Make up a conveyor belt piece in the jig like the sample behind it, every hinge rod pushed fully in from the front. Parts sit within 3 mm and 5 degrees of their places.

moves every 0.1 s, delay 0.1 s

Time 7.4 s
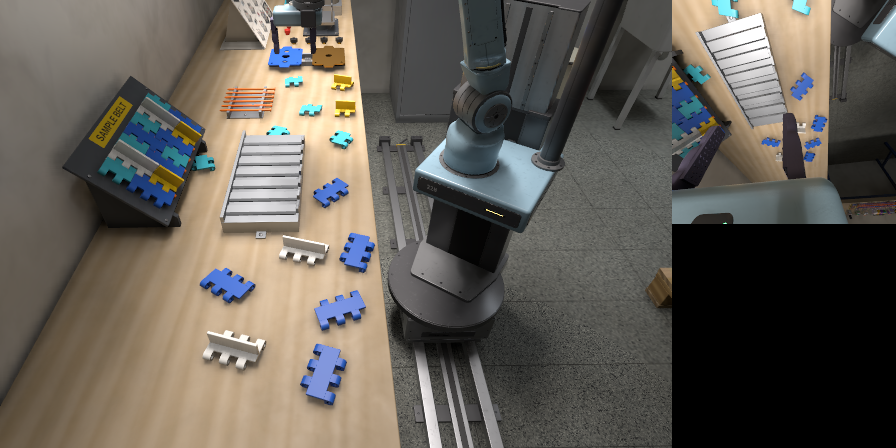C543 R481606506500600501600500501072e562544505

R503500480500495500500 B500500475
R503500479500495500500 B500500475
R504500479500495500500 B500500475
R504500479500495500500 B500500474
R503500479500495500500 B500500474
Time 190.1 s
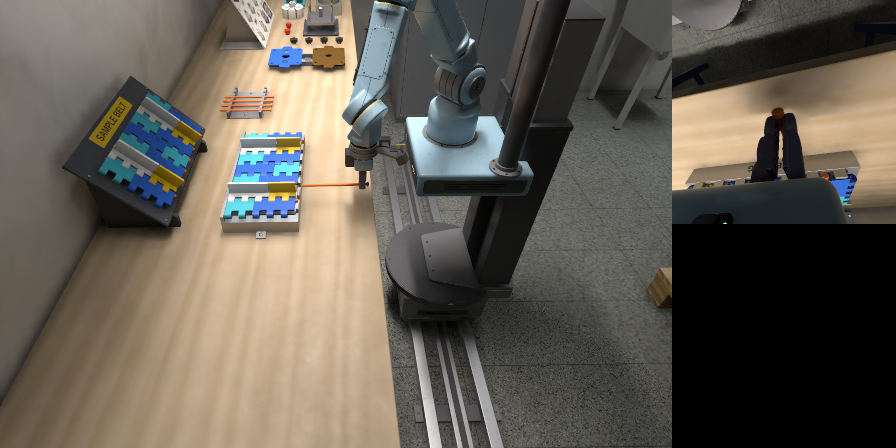C543 R512676468501600500502500400006e537559511

R497504500
R496503500499500501500
R495502500
R495501500
R495501500
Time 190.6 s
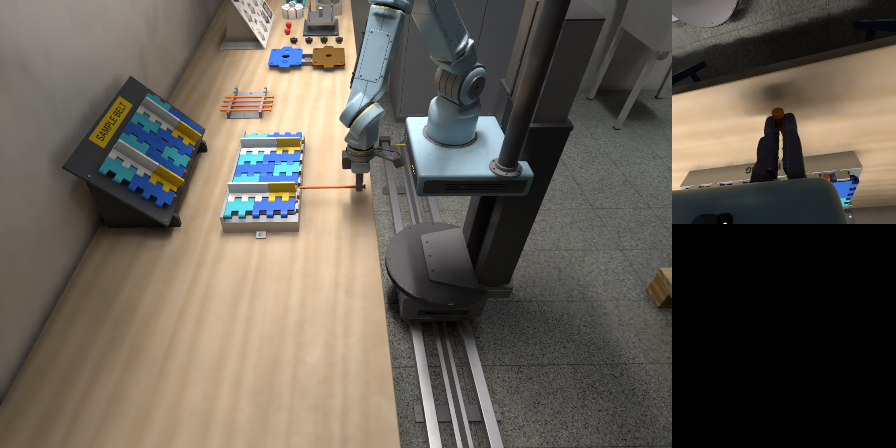C543 R510677468500600499502499400006e535560511

R495501500
R496500500
hold
hold
hold
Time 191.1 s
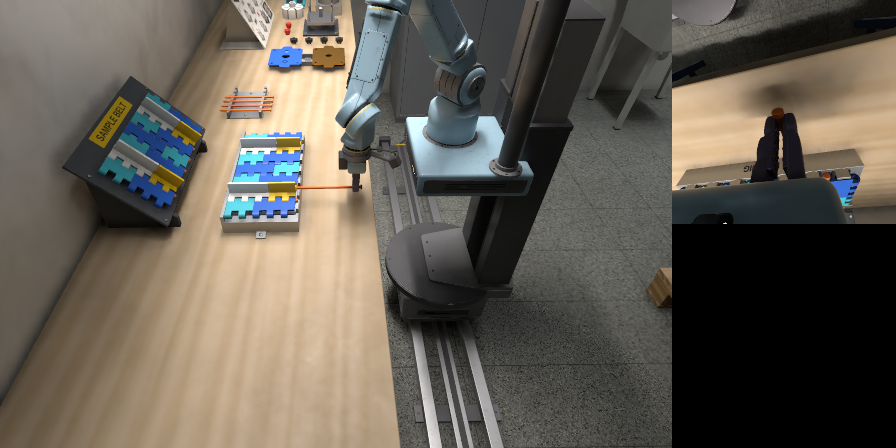C543 R509677468500600499502499400006e534561511

R495500500
R490500500
R482500500e488506504
R476500500
R472500500
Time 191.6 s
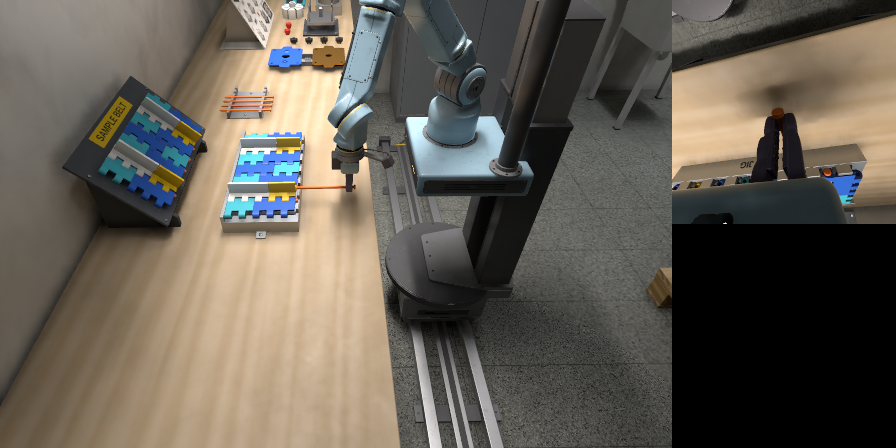C543 R501677468500600499502499400006e530563512

R472500499
R472500500
R472500500
R472500500
R473500499
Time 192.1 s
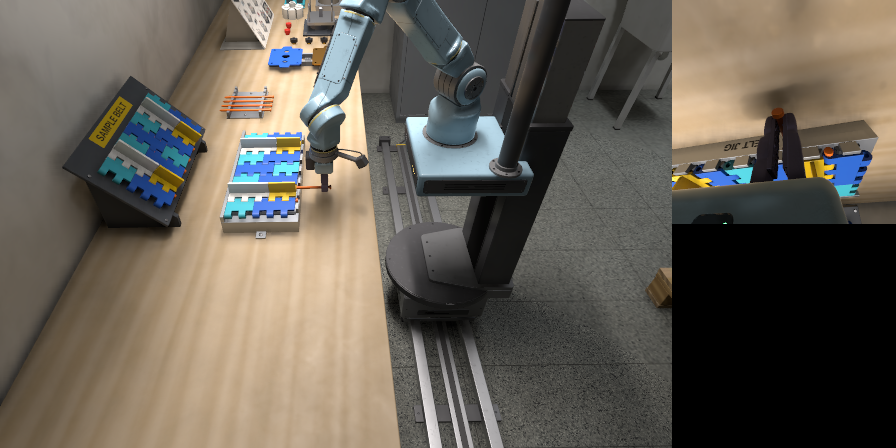C543 R486678468500600499502499400006e522568513

R476500499
R480500500
R486500500
R491500500
hold
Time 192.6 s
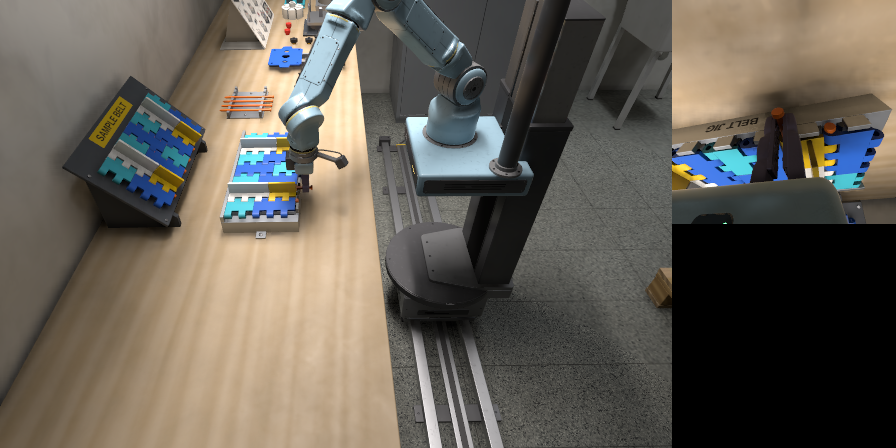C543 R477678468500600499502499400006e518572514

hold
hold
R500500500500500500533
hold
hold
hold
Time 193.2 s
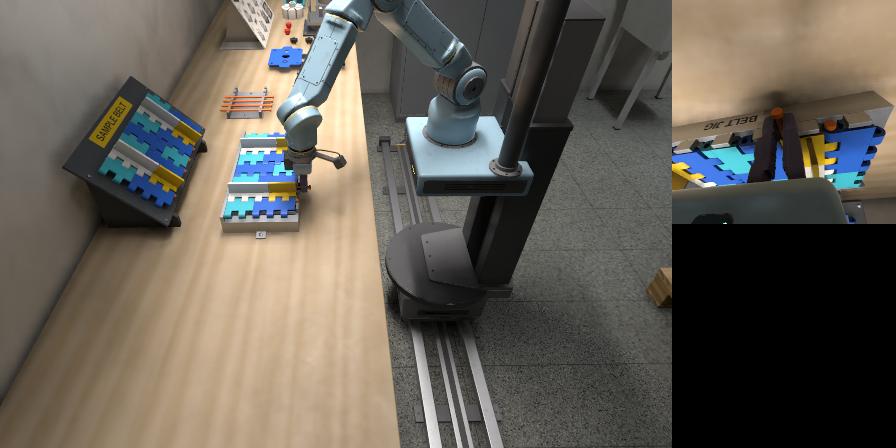C543 R476678468500600499502499400018e518572514

hold
hold
R501499498
R502499495
R506499494501500499500
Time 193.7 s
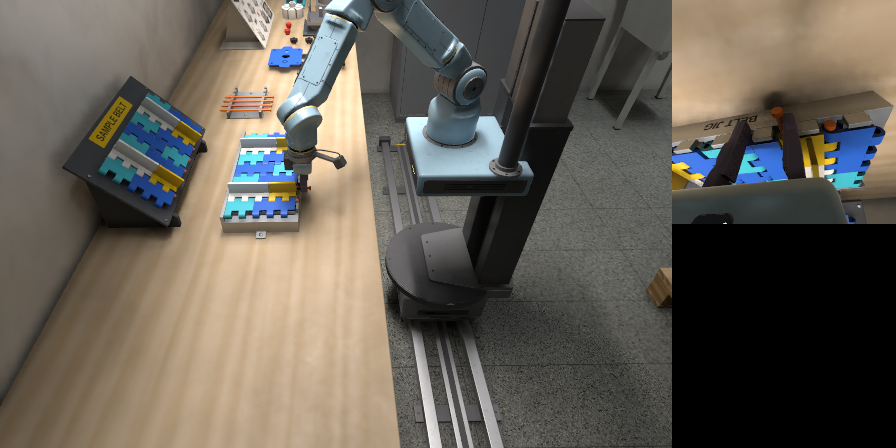C543 R477677467500600499502499400039e518572513

R512500496
R515500499
R515499502
R511500505
R506500509
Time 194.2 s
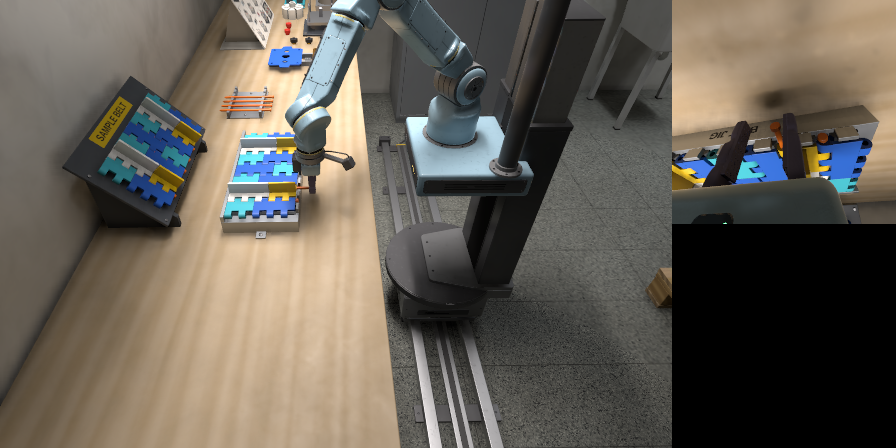C543 R483677466501600500502500400039e521570513

R499500510
R494500507
R489500502
R486500500
R485501500
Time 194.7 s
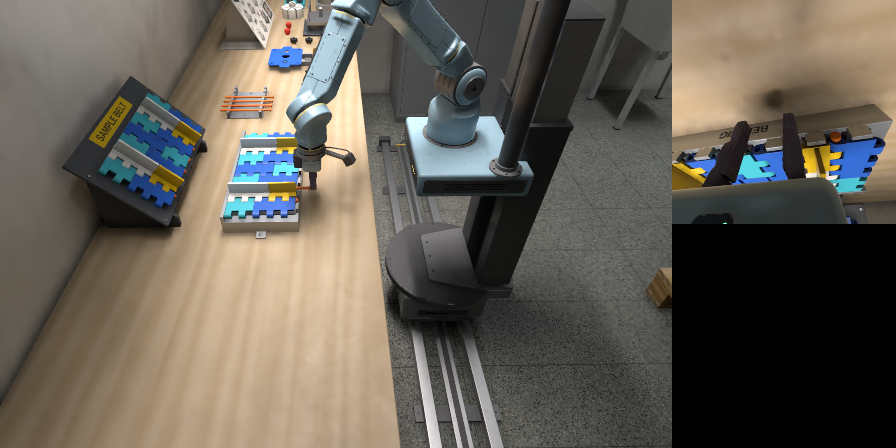C543 R480677470501600500502500400039e519570514

R487500500
R490500500
R494500500
R496500500
R498500500
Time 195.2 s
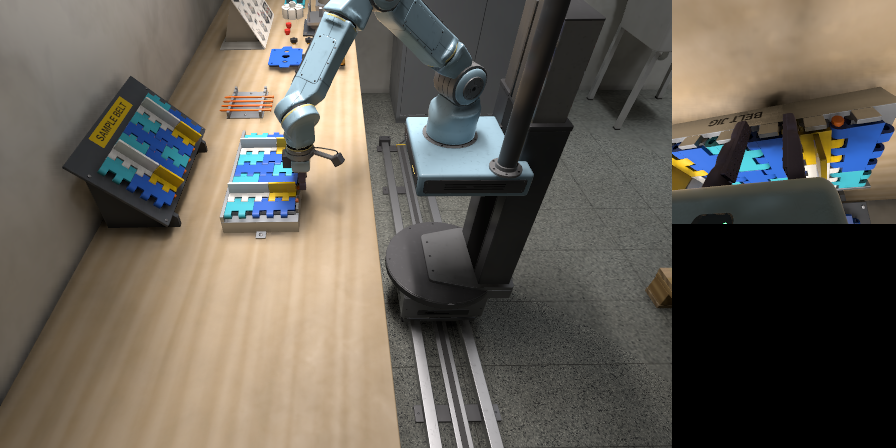C543 R475677470501600500502500400039e517572514

hold
hold
R504498500
R509494500
R509484500
R503474504
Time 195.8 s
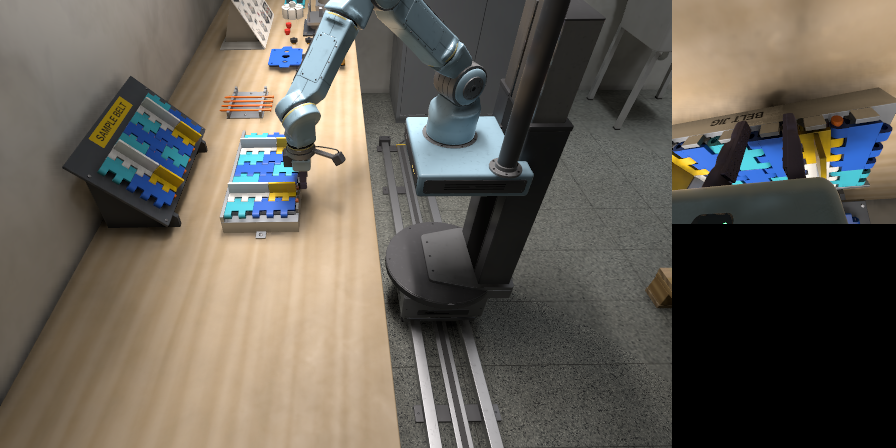C543 R477675470501600500502500400039e520570515

R495466518
R489466535
R485477549
R483491555e500491534
R482499557e497495534
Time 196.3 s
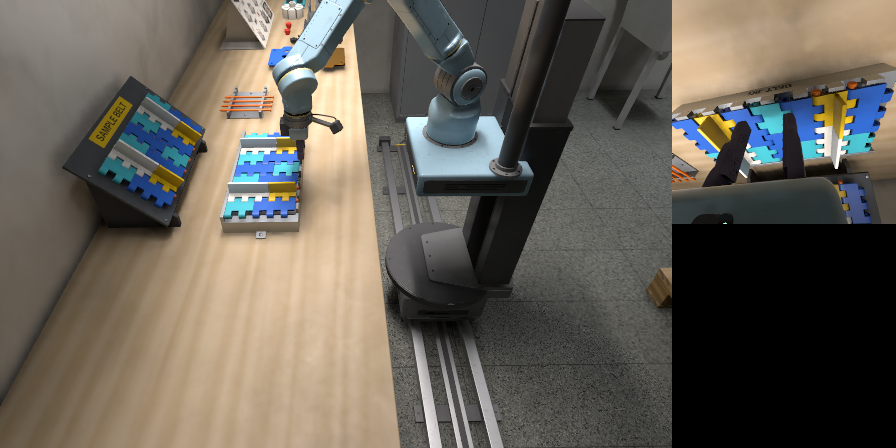C543 R472661486501600500502500400039e524562530

R482500558
R482500559
R482501559
R482500558
R482500559
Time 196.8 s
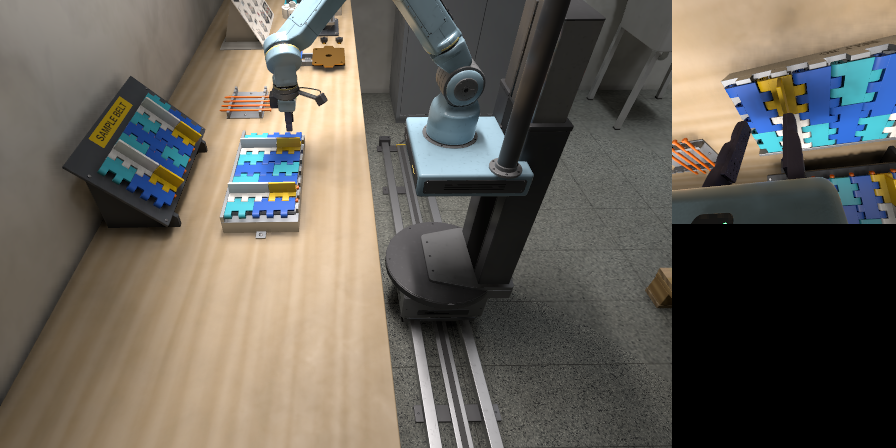C543 R463661518501600500502500400039e522561546

R482500558
R482500558500500501500
R482500558
R483500558
R482500559
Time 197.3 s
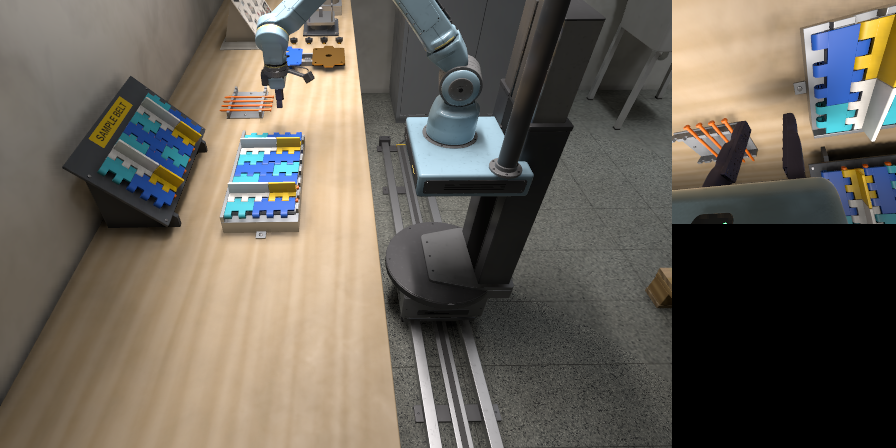C543 R453661550500600500502500400039e519564561

R482500557
R483500557
R483500557
R482503559e489520532
R483509555
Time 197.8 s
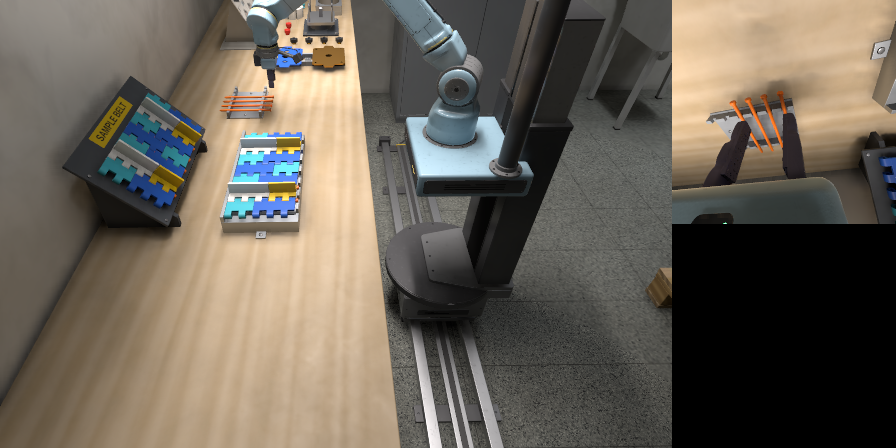C543 R443661581500600500502500400039e514572576

R487522544
R491533529
R495532515
R498523504
R500511499
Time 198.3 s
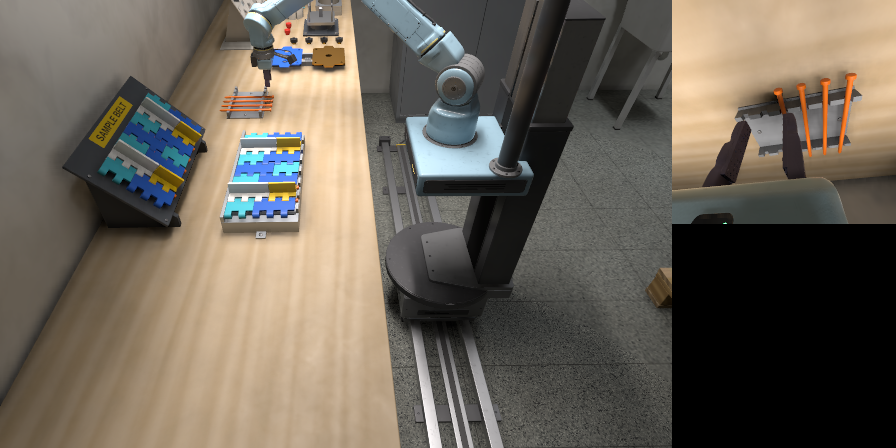C543 R438674599500600499502499400039e508584585

R500504499
hold
hold
hold
R500504500500500500477
R499510499
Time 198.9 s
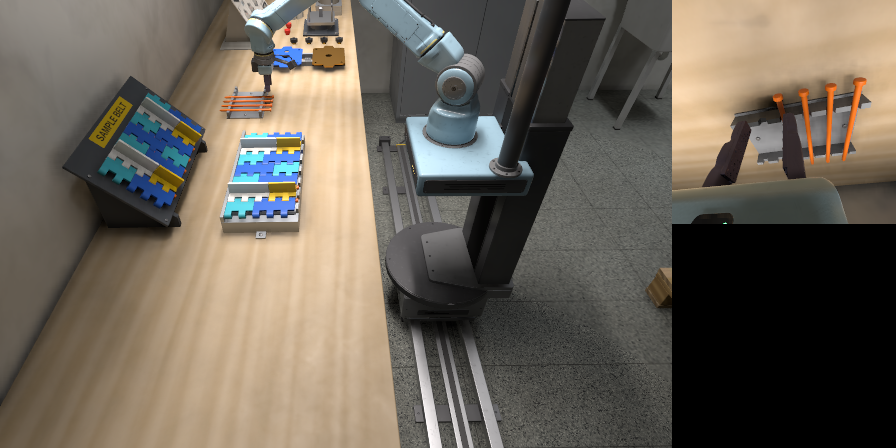C543 R438676599500600500502500400039e507584585

R499515499
R499516499
R500514500
R500509500
R500503500
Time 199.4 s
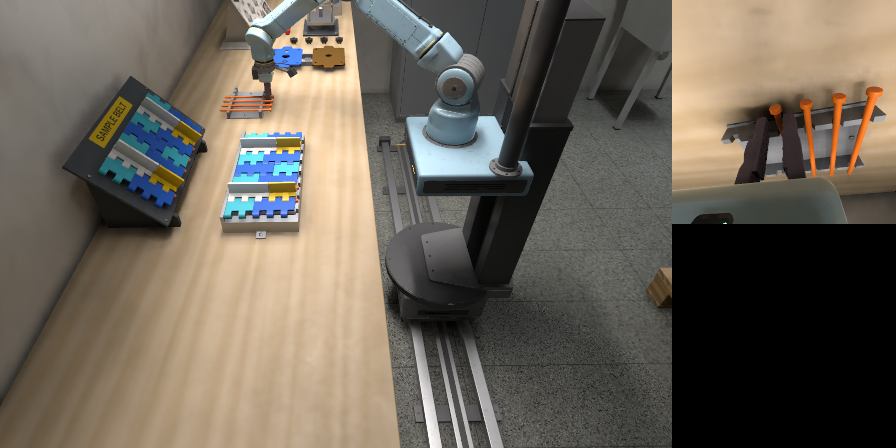C543 R437683598500600500502500400016e505588585

R500501500
hold
hold
R500500501500500500484
hold
R500500501
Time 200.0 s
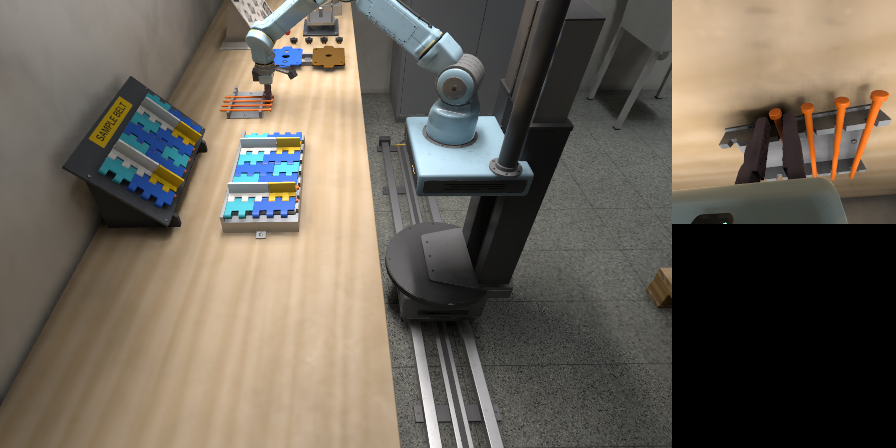C543 R437684599500600500502500400008e505588586

hold
hold
R500485500
R501469499
R506454492
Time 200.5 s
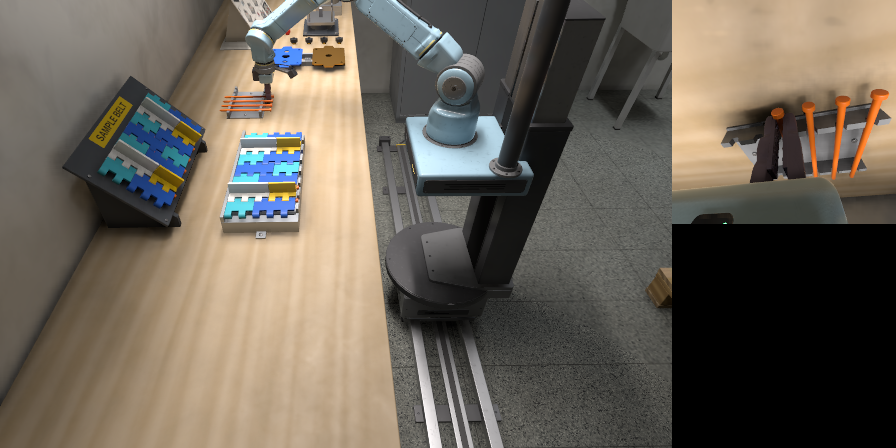C543 R437679599500600500502500400006e507585585

R511451482
R521462467
R529480454
R534493447
R534498447
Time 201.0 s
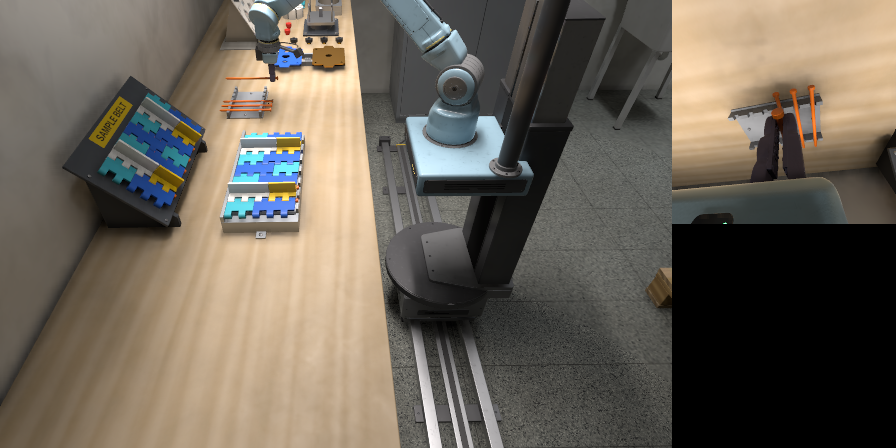C543 R448661582500600500502500400006e519566573

R533500447
R534500445
R534501446
R535501446e518485478
R534500446
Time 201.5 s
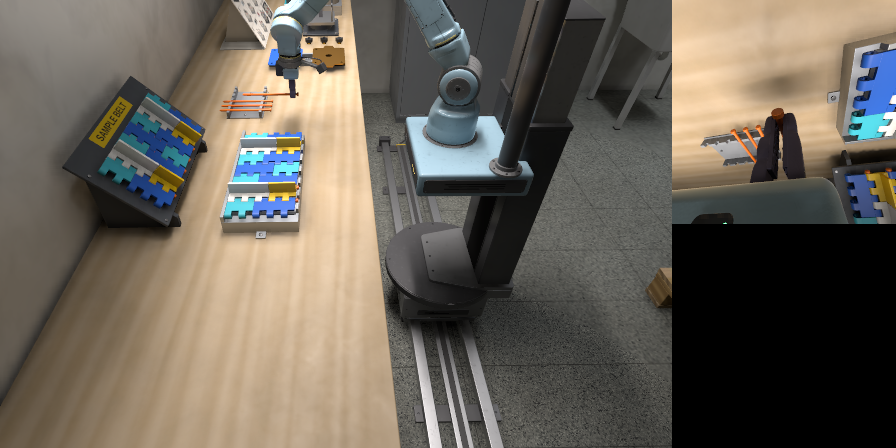C543 R467661553500600500502500400006e530556559

R534500446
R534500445
R534500445
R535500445
R535500445
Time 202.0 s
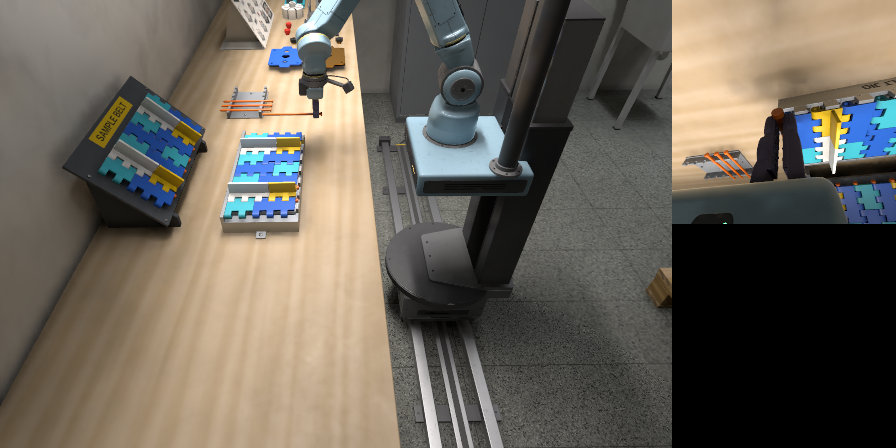C543 R486661523500600500502500400006e539551545

R534500446
R534500446
R535501445
R534503447
R529514454
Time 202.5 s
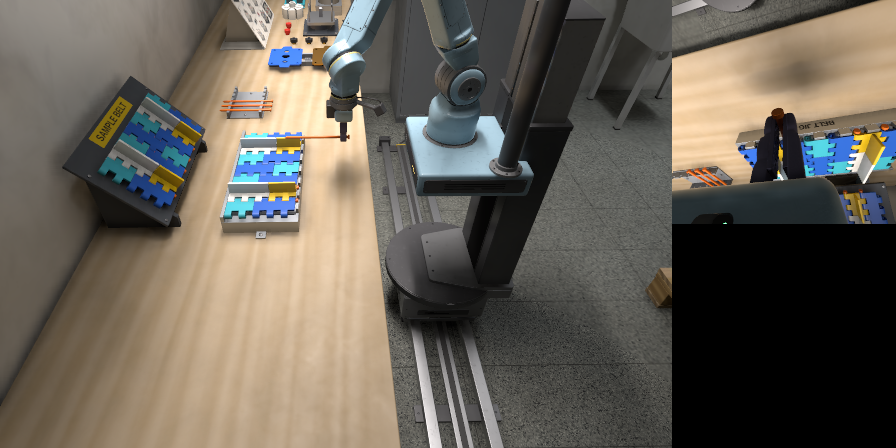C543 R505661494500600500502500400006e544550531

R524524462
R513527478
R504522493
R500513500
hold
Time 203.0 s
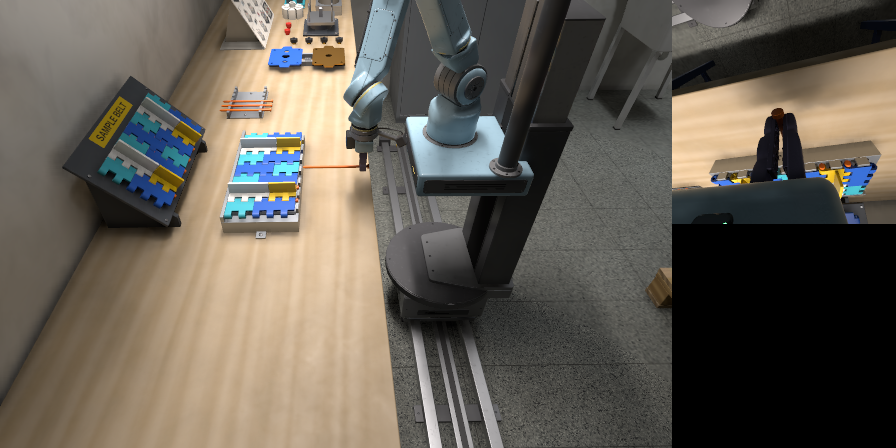C543 R513672481500600500502500400006e539555521

hold
hold
hold
R500501500
R499502500
R499504500
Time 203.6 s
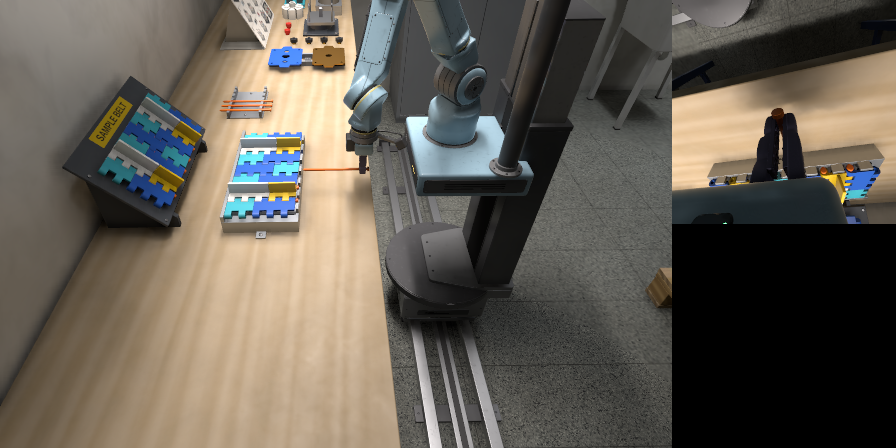C543 R513673481500600500502500400006e538555520

R499505500
R499505501
R499505501
R498505501
R498505500
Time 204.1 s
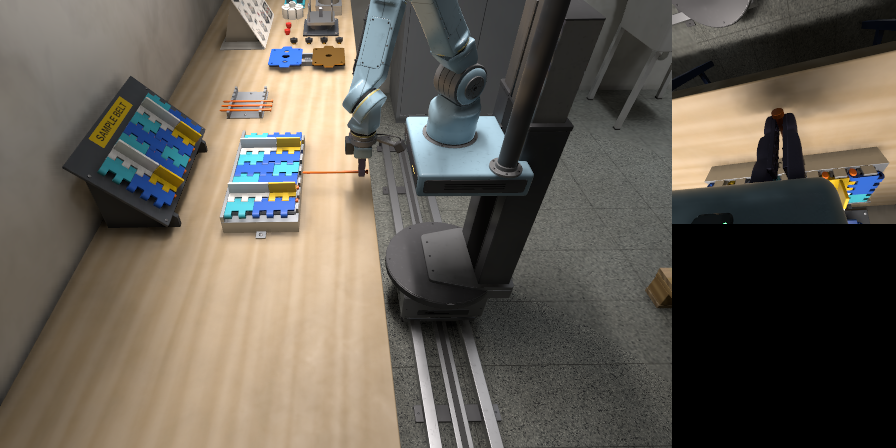C543 R512676481500600500502500400006e537556519

R497504500
R496503500
R495503500
R495502500
R495501500
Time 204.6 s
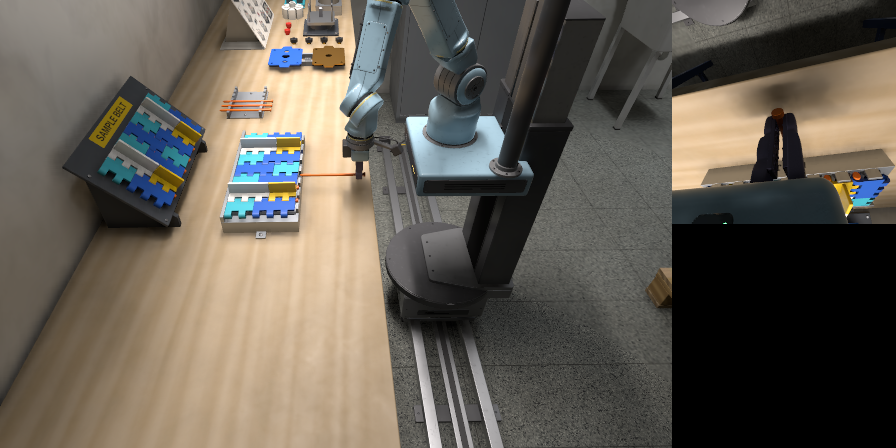C543 R510678481500600500502500400006e534558518

R495500500
R496500500
hold
R499500500
hold
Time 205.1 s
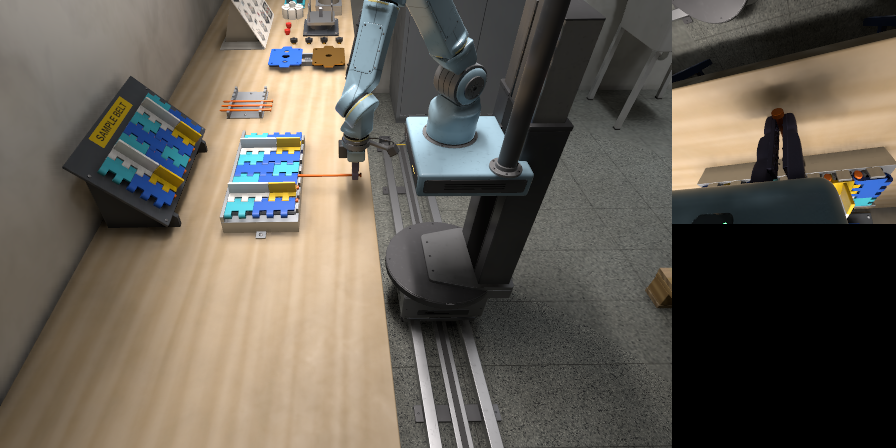C543 R508678481500600500502500400006e534558519

hold
R495500500
R490500500
R482500500
R476500500
R473500499
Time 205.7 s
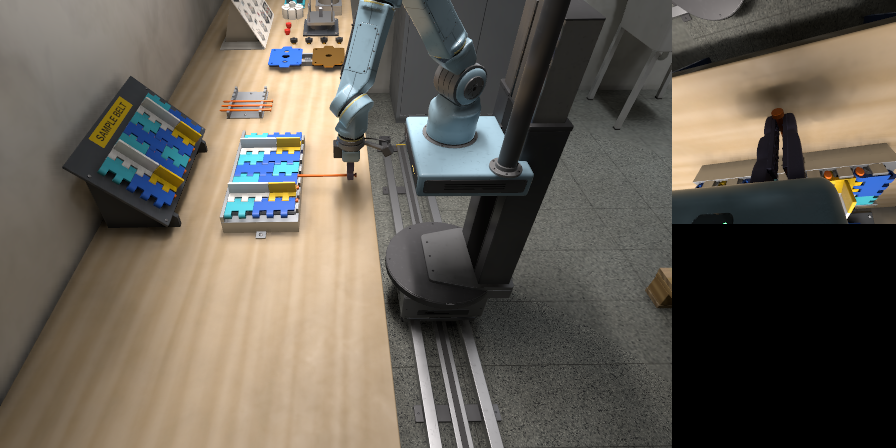C543 R503678481500600500502500400006e530560519

R472500499
R472500499e483511506
R472500500e483511506
R472500500e485510503
R473500499e487510501
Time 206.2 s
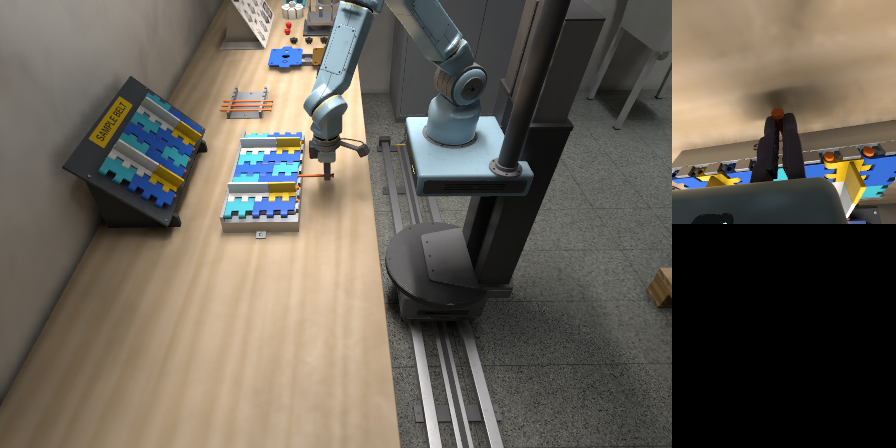C543 R487678480500600500502500400006e521565522

R476501499
R480500500
R485500500
R492500500
R496500499
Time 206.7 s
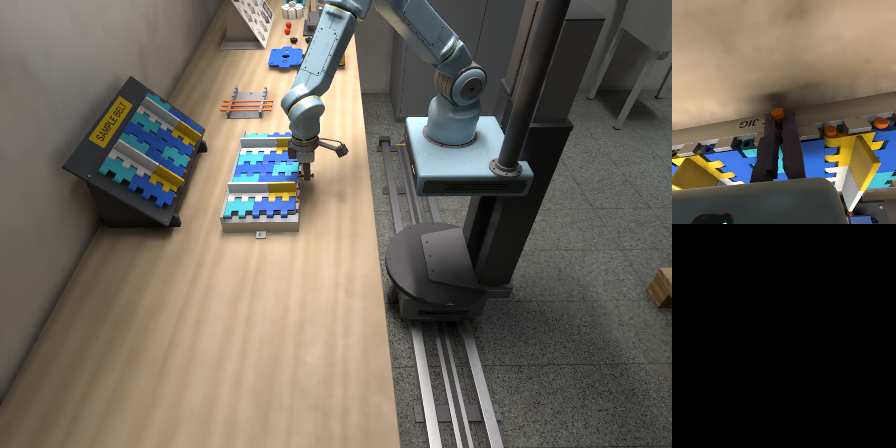C543 R477678480500600500502500400006e517569522

hold
R500500500
hold
R500500500500500499533
hold
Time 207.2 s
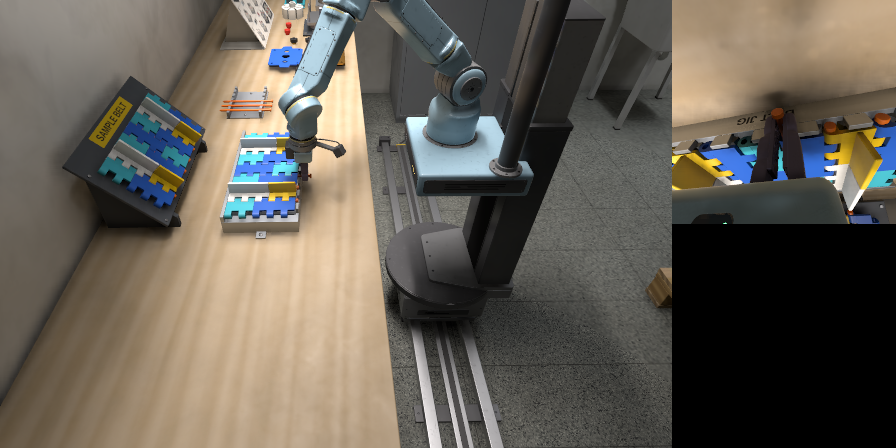C543 R476678480501600500502500400009e517570522

hold
hold
hold
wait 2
R502498497
R504497494500500501500
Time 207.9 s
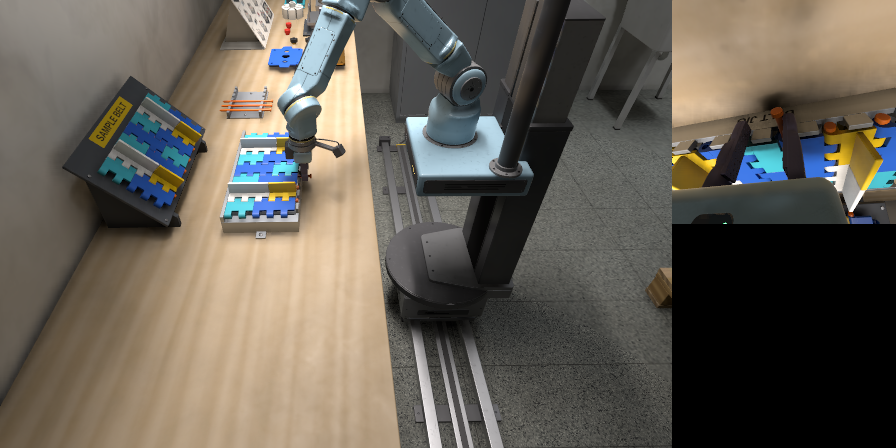C543 R476678480501600500502500400039e517570522

R509497495
R514499498
R516500500
R513500502
R508500507
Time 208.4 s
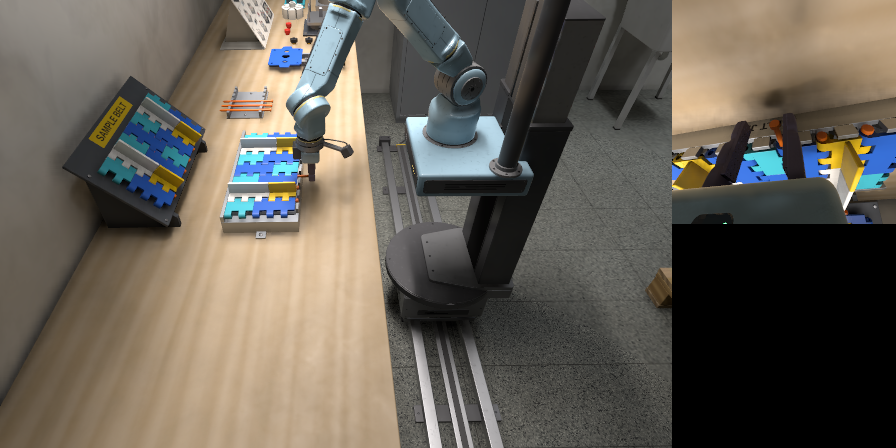C543 R482677478500600500502500400039e521567521

R503500511
R497500509
R491500504
R487501501
R485500500
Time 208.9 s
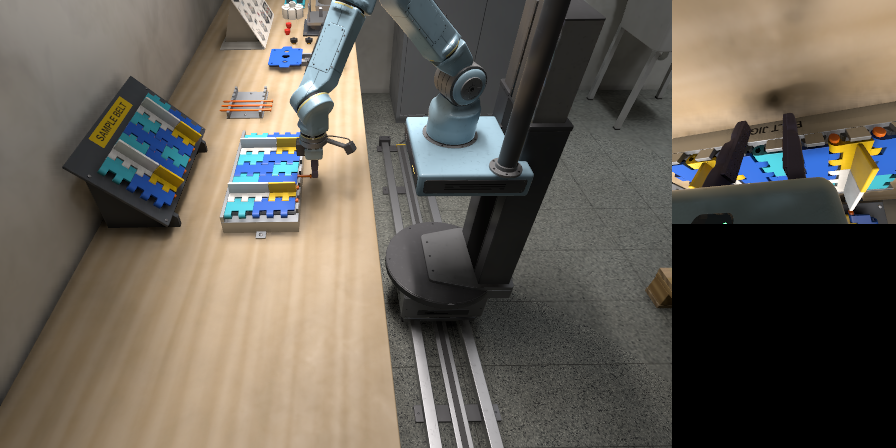C543 R481677482500600500502500400039e520567523

R486500500
R489500500
R492500500
R494500500
hold
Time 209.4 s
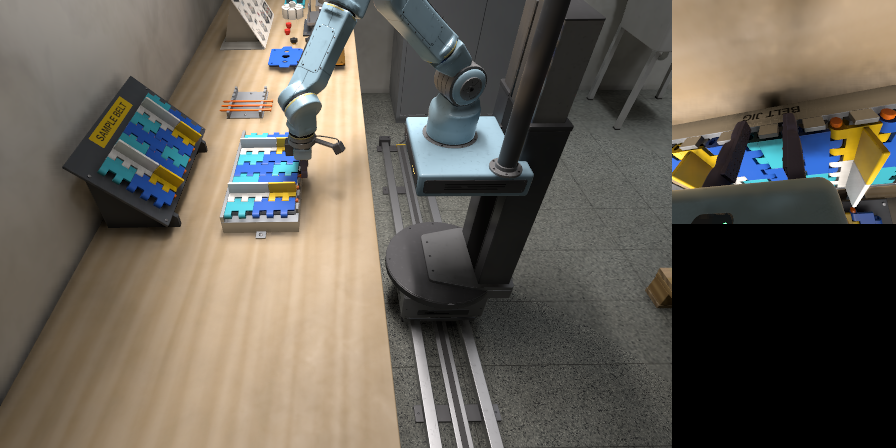C543 R475677482500600500502500400039e517569523

R498500500
hold
hold
R505498500
R510494500
R508483501
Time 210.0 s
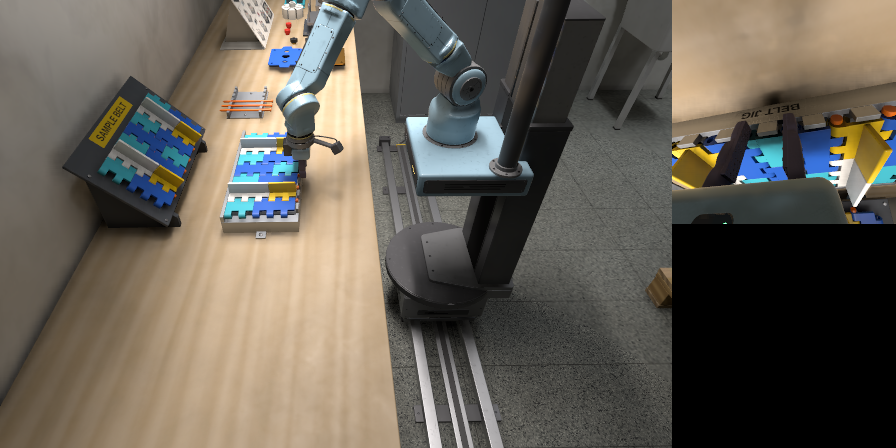C543 R476676482500600500502500400039e518568524

R501472505
R493465520
R487467537
R482479552
R479492558
